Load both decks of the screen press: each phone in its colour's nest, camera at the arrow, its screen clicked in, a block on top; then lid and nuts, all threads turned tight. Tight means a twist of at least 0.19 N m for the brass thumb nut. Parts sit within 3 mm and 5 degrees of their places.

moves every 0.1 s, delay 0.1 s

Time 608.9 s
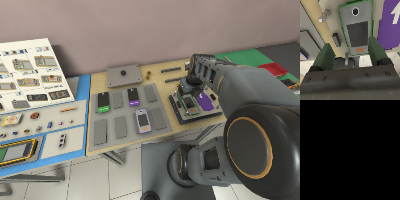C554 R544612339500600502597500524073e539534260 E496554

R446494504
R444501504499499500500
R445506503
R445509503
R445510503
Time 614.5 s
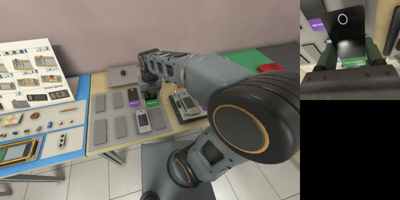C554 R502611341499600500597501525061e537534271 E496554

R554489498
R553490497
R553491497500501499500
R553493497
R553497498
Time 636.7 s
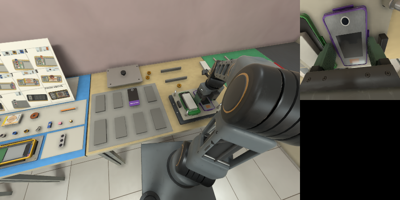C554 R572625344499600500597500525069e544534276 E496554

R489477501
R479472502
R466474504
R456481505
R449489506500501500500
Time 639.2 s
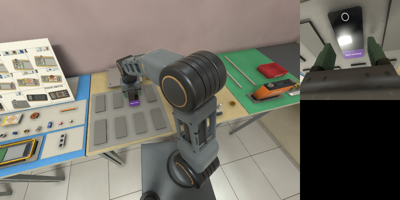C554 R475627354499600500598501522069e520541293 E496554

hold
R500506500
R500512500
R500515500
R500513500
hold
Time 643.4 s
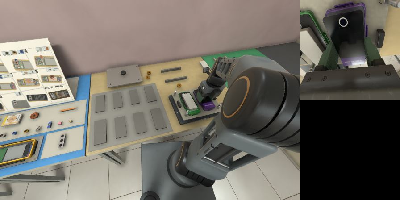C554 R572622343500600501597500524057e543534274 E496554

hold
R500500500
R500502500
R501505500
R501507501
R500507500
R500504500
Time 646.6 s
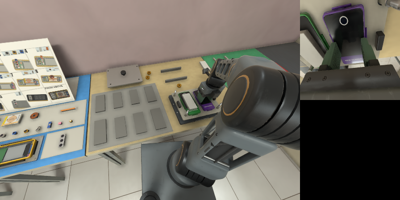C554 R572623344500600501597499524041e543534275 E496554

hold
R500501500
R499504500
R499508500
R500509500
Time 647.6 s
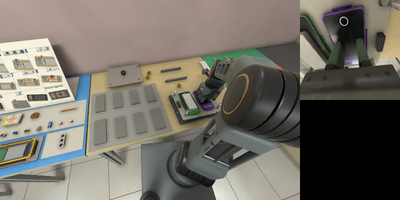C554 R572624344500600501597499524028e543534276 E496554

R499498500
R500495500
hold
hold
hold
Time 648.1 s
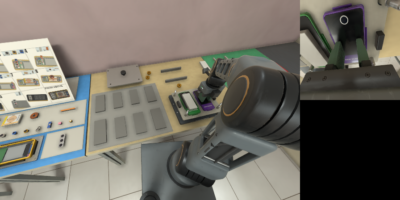C554 R572622344500600501597499524028e543534274 E496554

R500493501500500500531
R501485503
R503476509
R506473518501500500500
R510475531503501501500
R514483542505501501500
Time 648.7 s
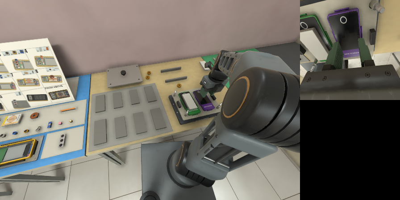C554 R573614348500600502597499524040e543534274 E496554

R516493549506501501500
R517500551507502502500
R517505551508502502500
R517508551509502501500
R517509551509502501500
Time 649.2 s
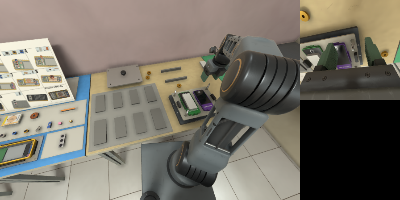C554 R581610372497599512598500522059e550538291 E496554

R517509551509502502500
R517510551509502502500
R517510550509502501500
R517510551509502501500
R517510551509502501500
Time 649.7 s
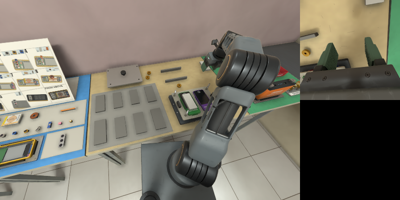C554 R589614398495596526598500518059e559549309 E496554

R517511550508502501500
R517512548507502501500
R515514543506501501500
R512515535505501500500
R508514524
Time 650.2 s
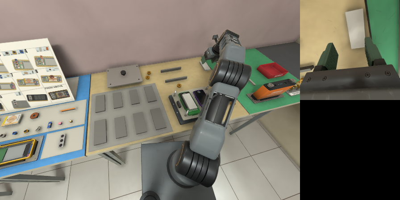C554 R598620423494592538599500516059e566569327 E496554

R505512514502500500500
R503507506
hold
hold
hold
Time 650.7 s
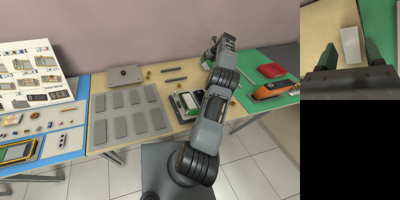C554 R600625430494591541599500516059e569580332 E496554

R500504500500501500500
R500510500
R499515499
R500516499
R500513500
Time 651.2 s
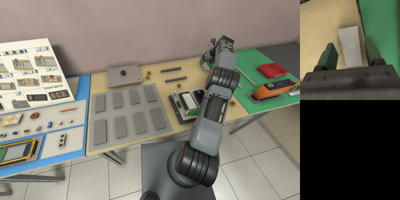C554 R600629430494591541599500515059e569580332 E496554

R500511500
R500506500
hold
hold
R500500500
R500500500500500500476
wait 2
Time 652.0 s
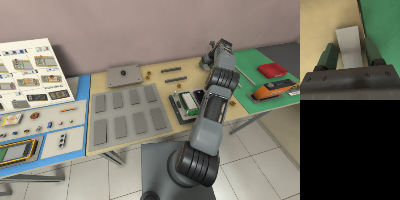C554 R600633430494591541599500515059e569580332 E496554

hold
hold
hold
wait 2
R500499500
R499492499
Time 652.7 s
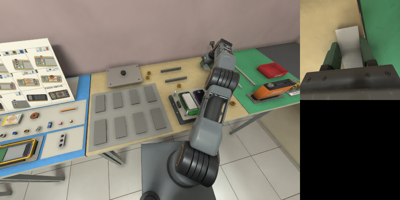C554 R600633430494591541599500515042e569580332 E496554

R499484497
R496474489
R493468480
R489467468500499500500
R486471458
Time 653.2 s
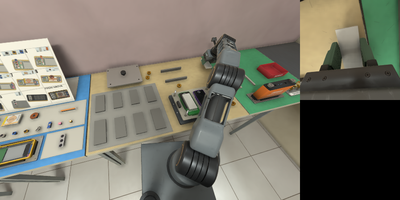C554 R598623425494591541599500515042e567571328 E496554

R484477452499498500500
R482481450
R482486449499498501500
R482488449500498501500
R482489449500497500500
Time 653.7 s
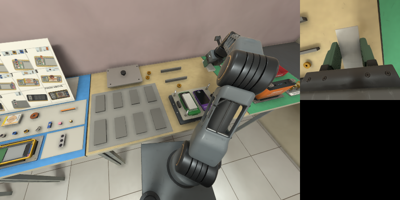C554 R590612401493591541599500517042e559547307 E496554

R482489448499497500500
R482490449
R482490448499498501500
R482491447499498500500
R482494447499498500500
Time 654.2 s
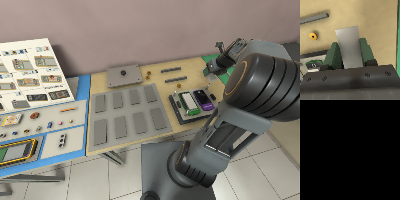C554 R581607375492591541598500521042e548536283 E496554

R482502449499498500500
R483511452499498500500
R487521463
R491528475
R496526486500499501500
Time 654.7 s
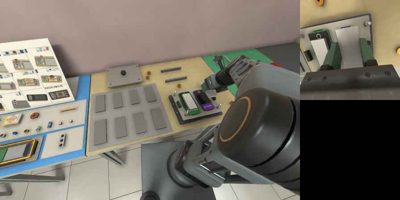C554 R573610350491591540597499524042e537534263 E496554

R499519494
R500510499500500500500
hold
hold
hold
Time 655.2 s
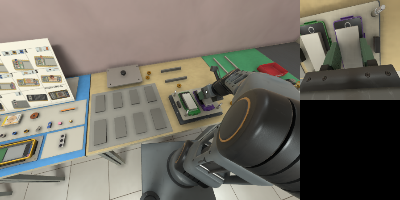C554 R572618346490591540597500524042e537534263 E496554

R500504500
R501507499499499500500
R501508499
R500506500
hold
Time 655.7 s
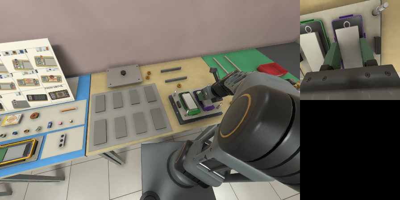C554 R572621346490591539597500525042e538534264 E496554

R500501500
hold
hold
R500501500499500500510
R500501500499500500509
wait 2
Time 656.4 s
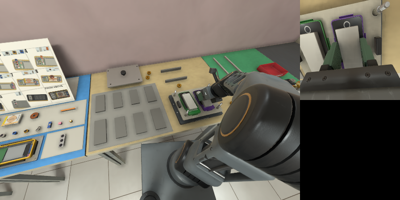C554 R572621346490591539597500525042e538534265 E496554

hold
hold
R500496500
R500488500
R495480503
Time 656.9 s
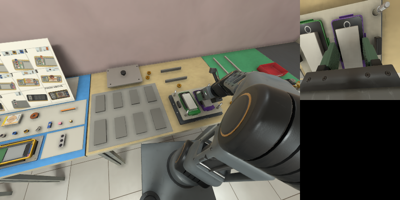C554 R572621346490592539597500525051e538534264 E496554

R487475507
R474477512499500500500
R462483517497500499500
R454491520496500499500
R452496522496500499500
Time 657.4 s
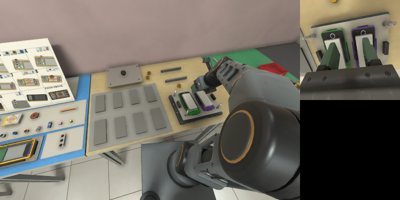C554 R559610352491593536597500525051e537534259 E496554

R451498522496500499500
R451500522495500499500
R451501522495500499500
R450502523495500499500
R451502522494500499500
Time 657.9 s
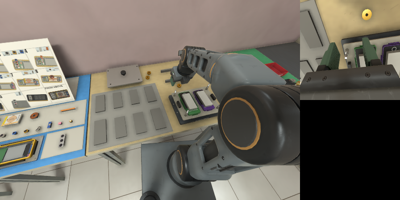C554 R534609363493596528597499525051e540533268 E496554

R450502522494500499500
R451502522494500499500
R450501522494500499500
R451501522494500500500
R451501522494500500500
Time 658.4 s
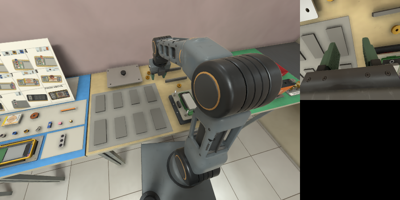C554 R508610374496598518597499524051e534536286 E496554

R451502522495500499500
R450502522495499499500
R452502521495499499500
R451502522495500499500
R451504522496500499500
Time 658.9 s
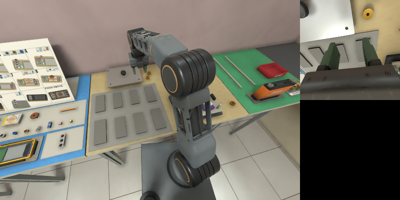C554 R482610385498600508597500525051e522546305 E496554

R451505523496500500500
R455508521497500500500
R461512518498500500500
R471514513499500500500
R483514508
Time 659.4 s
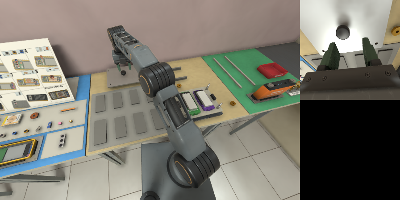C554 R459615395500600501597500525051e506568322 E496554

R493510504
hold
hold
R500499500500500500500
hold
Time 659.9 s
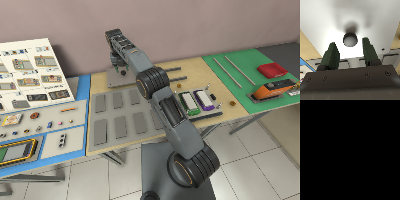C554 R456618396500600501597500524051e502575325 E496554

hold
R500504501
R500509501
R500514501
R500515500
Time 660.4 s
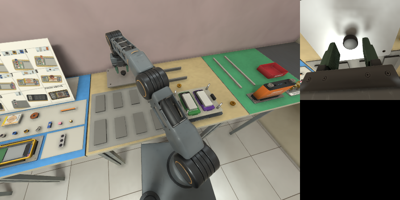C554 R456621397500600501597500524051e502576325 E496554

R500514500
R500511500
hold
hold
hold
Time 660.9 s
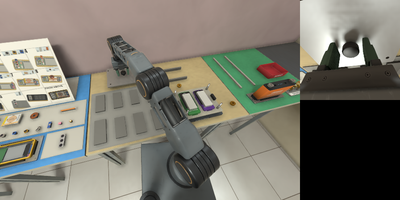C554 R456626397500600501597500524051e502576325 E496554

R500500500500500500460
R500500500500500500460
R500500500500500500460
hold
R500500500499500500460
R500500500499500500461
R500500500
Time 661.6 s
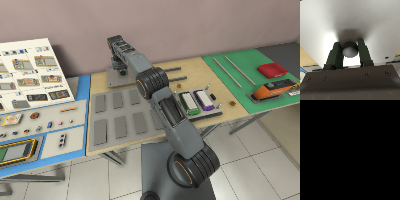C554 R456626397500600500597500524033e502576325 E496554

hold
R501496500
R502489499
R507478496
R515466492
R527462486
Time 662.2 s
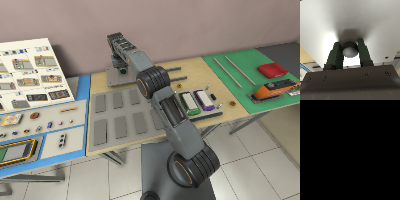C554 R458621395500600500597500524032e503574325 E496554

R538467481
R545476476
R548483474500500500500
R549487474
R549489474
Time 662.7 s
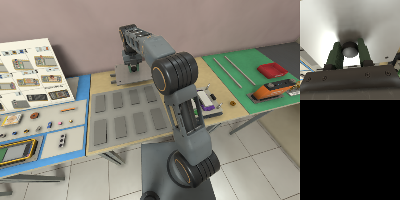C554 R479609385499600501597500525032e516552312 E496554

R550491474
R549492474
R549492474
R549492474
R549492474
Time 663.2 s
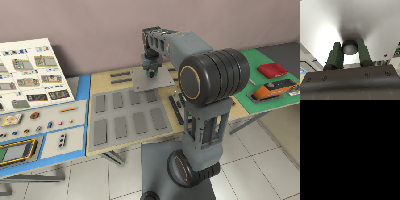C554 R504606371499600501597500525032e530539295 E496554

R550492474
R550492474
R549492474
R550492474
R549492475
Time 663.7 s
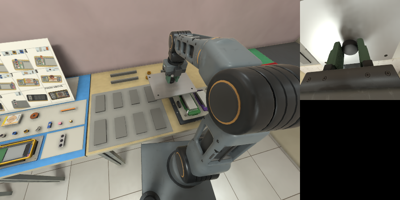C554 R530604358500600501597500525032e538534278 E496554

R550494475
R550496475
R547500476
R542504479
R531508484
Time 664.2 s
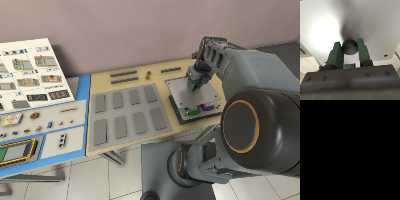C554 R555603345500600501597500525032e539533265 E496554

R518510491
R508508496
R503503499
hold
hold
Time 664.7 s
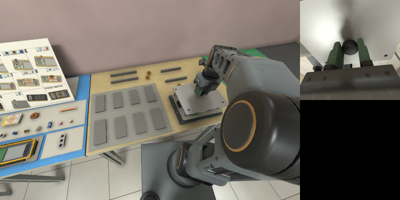C554 R562608341500600501597500525032e539534264 E496554

hold
R500500501
R500503501
hold
hold
hold
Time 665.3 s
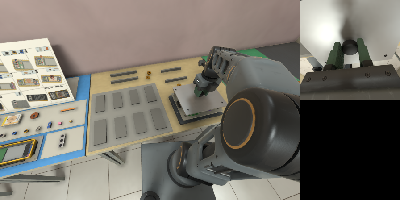C554 R562609342500600500597500524032e539533264 E496554

R500502500
R500507500
R500510500
R500508500
R500506499
R500505499
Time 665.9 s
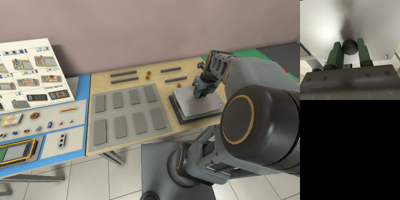C554 R562613342501600501597499524032e539533266 E496554

hold
R500505499
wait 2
R500502499
R500501499
R500500499499501501500
hold
R501500500
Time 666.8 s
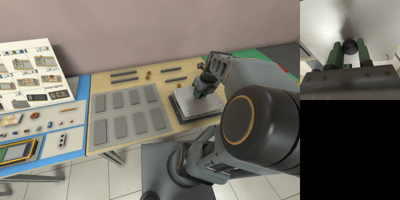C554 R562614342500600501597499524032e539533266 E496554

R501500500
R500501500
R500501500
hold
hold
R500498500500500500500
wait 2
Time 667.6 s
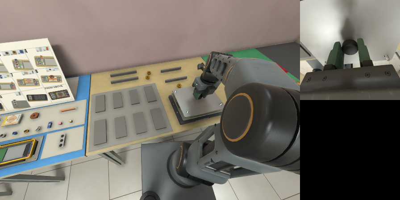C554 R562614342499600500597501524032e540533266 E496554

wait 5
R500500500500500500513
hold
hold
hold
R500499500
R500494500500500499500
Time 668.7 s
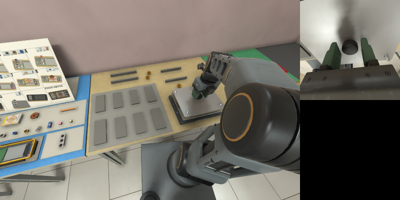C554 R562614342499600500597501524045e540533267 E496554

R500487501
R497476506
R494472515
R487484530
R482503541
